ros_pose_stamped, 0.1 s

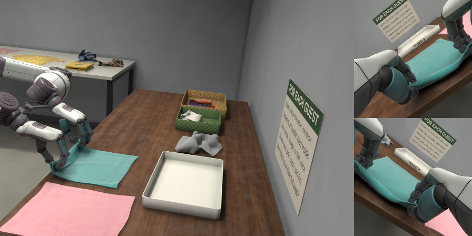R 717 -89 841, 26 -1 -97, 96 7 26, 1, tips 22 47 152, 30 69 154, 6 68 153. L 721 91 840, 26 -1 -96, -96 10 -26, 2, tips 22 -47 152, 29 -71 154, 6 -70 154. Base. Camera 1212 -1054 1402, -9 94 -33, 99 13 9
right_pose: {position: {x: 0.7169, y: -0.0890, z: 0.8413}, orientation: {x: 0.677, y: 0.724, z: 0.087, w: 0.098}}
right_gripper: {position: 0.0011}
right_thumb: {thumb_x: 0.0224, thumb_y: 0.0469, thumb_z: 0.1519}
right_index: {index_x: 0.0299, index_y: 0.0689, index_z: 0.1544}
right_middle: {middle_x: 0.0063, middle_y: 0.0679, middle_z: 0.1532}
left_pose: {position: {x: 0.7211, y: 0.0905, z: 0.8400}, orientation: {x: -0.663, y: 0.737, z: -0.092, w: 0.096}}
left_gripper: {position: 0.0022}
left_thumb: {thumb_x: 0.0218, thumb_y: -0.0475, thumb_z: 0.1517}
left_index: {index_x: 0.0292, index_y: -0.0705, index_z: 0.1543}
left_middle: {middle_x: 0.0058, middle_y: -0.0695, middle_z: 0.1540}
base: {forward: 0.0000, left: 0.0000, turn_left: 0.000}

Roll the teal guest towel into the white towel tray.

right_pose: {position: {x: 0.7012, y: -0.0882, z: 0.8393}, orientation: {x: 0.677, y: 0.725, z: 0.086, w: 0.097}}
right_gripper: {position: 0.0000}
right_thumb: {thumb_x: 0.0221, thumb_y: 0.0553, thumb_z: 0.1492}
right_index: {index_x: 0.0295, index_y: 0.0610, index_z: 0.1515}
right_middle: {middle_x: 0.0060, middle_y: 0.0663, middle_z: 0.1522}
left_pose: {position: {x: 0.7054, y: 0.0913, z: 0.8380}, orientation: {x: -0.663, y: 0.737, z: -0.090, w: 0.095}}
left_gripper: {position: 0.0003}
left_thumb: {thumb_x: 0.0230, thumb_y: -0.0551, thumb_z: 0.1497}
left_index: {index_x: 0.0290, index_y: -0.0619, index_z: 0.1512}
left_middle: {middle_x: 0.0062, middle_y: -0.0668, middle_z: 0.1525}
base: {forward: 0.0000, left: 0.0001, turn_left: 0.000}
